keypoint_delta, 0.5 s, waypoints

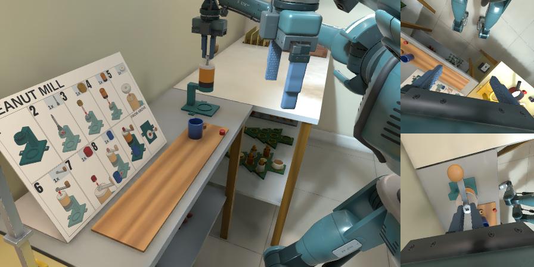R 42 305 1046, 1 100 0, 92 -1 -39, 16. L 141 182 468, 0 100 0, 1 0 -100, 110. Base. Camera 523, 3 52 86, 100 -5 0

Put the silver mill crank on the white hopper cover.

R500511500515500493486501505 B500500500
